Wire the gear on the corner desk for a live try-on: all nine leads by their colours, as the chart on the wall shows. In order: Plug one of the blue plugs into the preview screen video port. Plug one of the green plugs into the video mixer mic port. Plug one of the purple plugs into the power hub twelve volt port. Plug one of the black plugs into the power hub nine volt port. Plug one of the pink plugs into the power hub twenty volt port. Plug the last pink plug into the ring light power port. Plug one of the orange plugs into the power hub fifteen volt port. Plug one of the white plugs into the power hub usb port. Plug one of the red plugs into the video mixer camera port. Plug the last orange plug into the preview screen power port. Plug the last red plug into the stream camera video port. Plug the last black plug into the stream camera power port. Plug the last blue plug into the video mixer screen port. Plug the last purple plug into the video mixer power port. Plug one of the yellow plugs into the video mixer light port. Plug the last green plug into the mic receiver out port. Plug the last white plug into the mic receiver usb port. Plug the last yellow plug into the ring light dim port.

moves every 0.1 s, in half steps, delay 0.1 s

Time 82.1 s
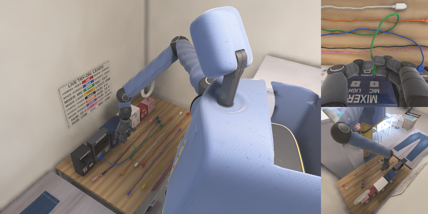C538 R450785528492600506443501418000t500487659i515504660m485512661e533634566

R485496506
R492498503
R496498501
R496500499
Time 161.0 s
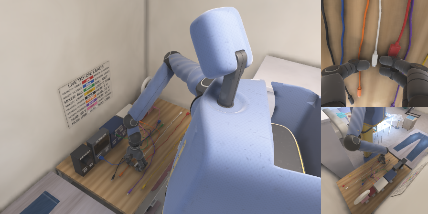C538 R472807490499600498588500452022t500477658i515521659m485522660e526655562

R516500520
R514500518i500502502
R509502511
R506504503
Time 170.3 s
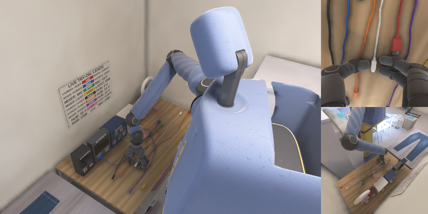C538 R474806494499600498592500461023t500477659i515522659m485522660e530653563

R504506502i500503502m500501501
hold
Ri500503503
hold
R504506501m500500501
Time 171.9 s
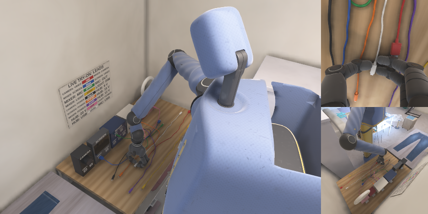C538 R474806495499600498592500460008t500483659i515515660m485514660e531653563

Ri500495500
Ri500495500
Ri500496500
Ri500496500
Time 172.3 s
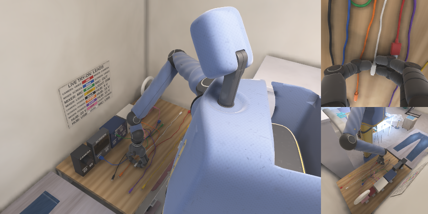C538 R474806495499600498592500460008t500482658i515510660m485514660e531653563

Ri500496500
Ri500496500
Ri500495500
hold
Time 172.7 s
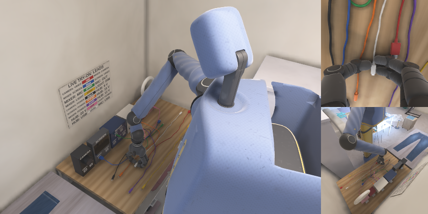C538 R475806495499600498592500461007t500482659i515508660m485514660e531653563

Rt500502500i500499500m500499500
R500496498t500504499i500499499m500497499
R500488498t500505498i500498498m500496498
R502482498t500505498i500497498e505486505
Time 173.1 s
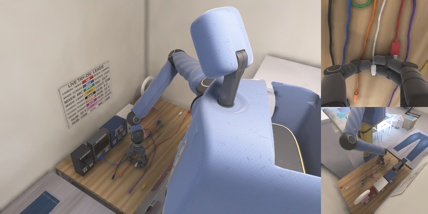C538 R474806495499600498592500461006t500482659i515507660m485515660e531653563

R502476498
R500474498m500497499
R502476496
R502484496
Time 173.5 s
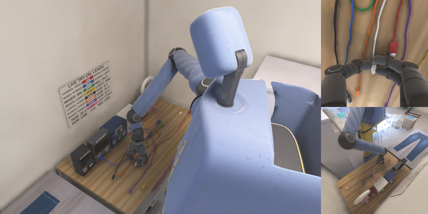C538 R475802496499600498592501460005t500483659i515507660m485513660e532650564

hold
hold
hold
R500480500500504500500t500510495i500492496m500493497
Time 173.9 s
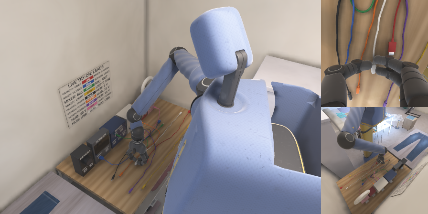C538 R475801495499600498592500461004t500483659i515507660m485513660e533649564

R502460502500508500500t500517490i500486492m500487493
R505446509498520500500t500523484i500481487m500481489
R510440513496530498500t500523484i500481487
R510438517494536497500t500524483i500482488m500480488
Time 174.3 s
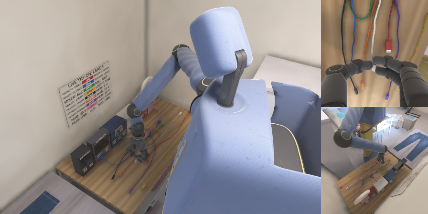C538 R475792497499600497587500451001t500485659i515503658m485513660e537646565

R510438519494536499500t500525481m500480489
R514444530494538499500t500523482i500485491m500484493
R517452537494538499500t500520485i500484492m500493498
R521460543494538499500t500518487i500486494m500494499
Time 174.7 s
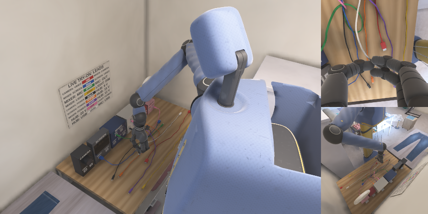C538 R478780503498600493570497429000t500489659i515502657m485500654e549639568

R522468549494538499500t500517489i500488495m500496499
R526476552494536499500t500514491i500490496m500498500
R527484554494536501500t500511492i500493497m500500501
R525488554494538503500t500509493i500494498m500501501
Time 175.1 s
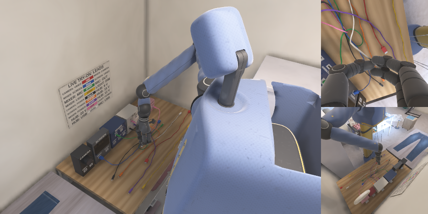C538 R483774515495599489545492411000t500489660i515502658m485500656e570633568

R527490556496538503500t500507495i500496499m500502502
R527492556496536501500t500504497i500498501m500504503
R527494556496536503500
R527496554496538503500
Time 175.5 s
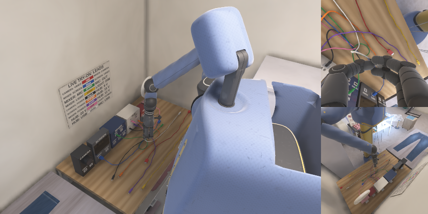C538 R488773526491599487523490403000t500489660i515502659m485503658e581630567

R529498556496538503500
R527500556495538505500i500498499
R527500554497536506500
R529502554497536506500e548488484
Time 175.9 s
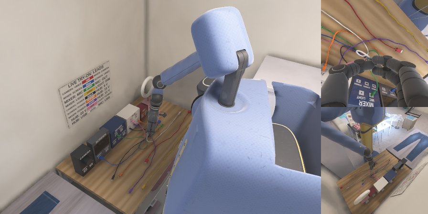C538 R494773538484598487495487401000t500489660i515503660m485504659e593626564

R527504554497536506500e546492484
R527506554497538506500e542492485
R526510552497538506500e530492488
R524520549497538506500e521496493
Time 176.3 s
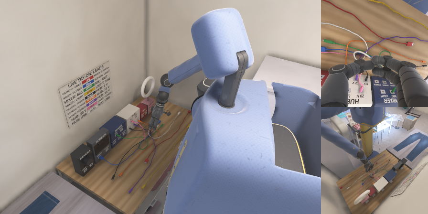C538 R500775552477597491466483408000t500489660i515503660m485504659e605623560

R520530545499534506500
R516532534499524504500
R513528524500514502500
R508518513502508502500
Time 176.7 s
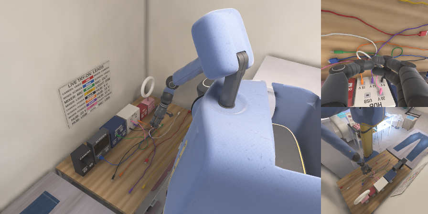C538 R503782560473596494450481415000t500489660i515503660m485504659e606623560

R505508507
hold
R501498496500500500500
R501498496
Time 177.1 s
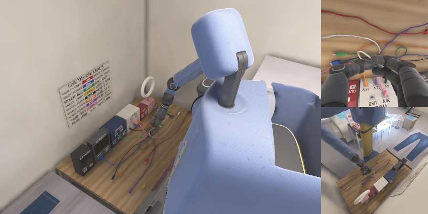C538 R504784561472596495448481416000t500489660i515503660m485504659e605623560

hold
hold
hold
R500482498504500499500t500502497i500500499m500503500
R499466496509500495500t500492501i500512501m500513502
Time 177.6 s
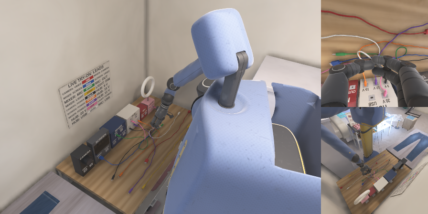C538 R504784561473596495448481416000t500489660i515503660m485505659e605623560

R499450494517500490500t500481499i500520500m500524501
R499442496522500487500t500478500i500523500m500524501
R501450496518500488500i500521500m500517500
R501464496511500491500
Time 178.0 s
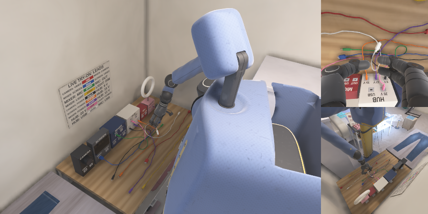C538 R503775561478597506448493415026t500474659i515519660m485524660e607622559

R500476498507500495500
R500484498
R500490498502500498500
hold
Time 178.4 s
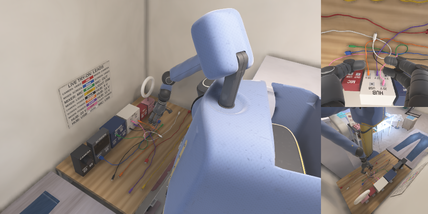C538 R503770561482598511448500415044t500466659i515533660m485532660e607621559

hold
hold
hold
hold
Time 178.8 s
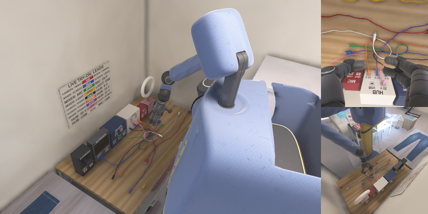C538 R503769561483598512448501415044t500466659i515533660m485532660e607621560

hold
hold
hold
hold
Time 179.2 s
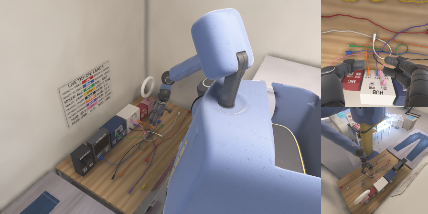C538 R503770561483598512448501415044t500466659i515533660m485532660e607621560

hold
hold
R504506497500486500500t500502500i500495500m500496500
R506514497500472500500
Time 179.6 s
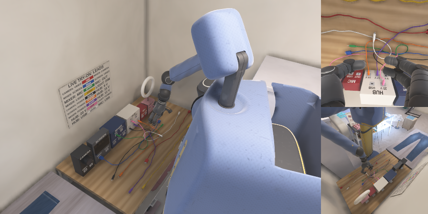C538 R503770561483598512448501415044t500466659i515533660m485532660e607621560

R508514497498464498500t500503500e504504501
R506510497498462498500t500504499i500500499m500499499e504504501
R504508499500462498500t500508497i500497498m500496498e498504500
R504508497500462498500t500501499i500498499m500498499
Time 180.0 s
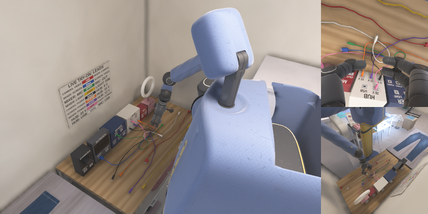C538 R504773561482598506470500405037t500469659i515528660m485528660e607622559

R507508495500462498500t500503498i500495499m500495499
R506506497500464498500t500497501i500501501m500502501
R506508499500464498500
R506508497500462498500t500498502
